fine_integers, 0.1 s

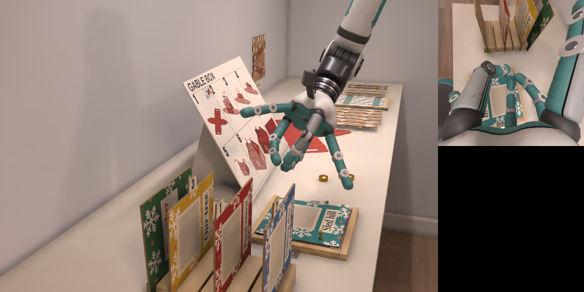R 628 3 951, 33 71 -62, 51 -69 -52, 16, tips 0 -16 147, 112 -36 129, 9 13 147, -9 13 147, -113 -36 129. Camera 519 776 1244, 28 -90 -32, -96 -29 -2
62785,313,95138,-22829,-4766,-6686,1576,0,-1589,14688,11232,-3629,12949,901,1292,14679,-946,1289,14701,-11276,-3648,12931

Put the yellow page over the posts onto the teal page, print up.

65448,5116,97567,-22760,-7897,-7051,1593,0,-1529,14602,11202,-3603,13010,900,1307,14678,-948,1272,14702,-11275,-3641,12955
